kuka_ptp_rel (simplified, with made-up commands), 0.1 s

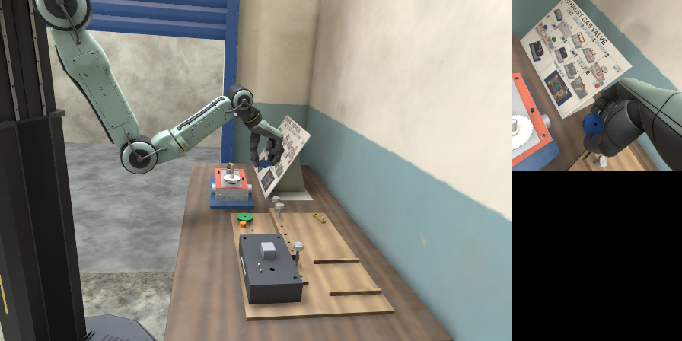R joints -34 17 109 9 -88 -12, 529 362 982, 3 2 -100, 66 75 3, 43, tips 20 25 149, 31 86 150, 8 87 150, -13 51 67. Torso joints 703. Base. Camera 748 -782 1343, -20 92 -32, 97 23 7

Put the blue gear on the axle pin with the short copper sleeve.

PTP_REL {A1 -3.56, A2 -1.04, A3 2.07, A4 -2.78, A5 -0.79, A6 3.69}
GRIP(28.6)
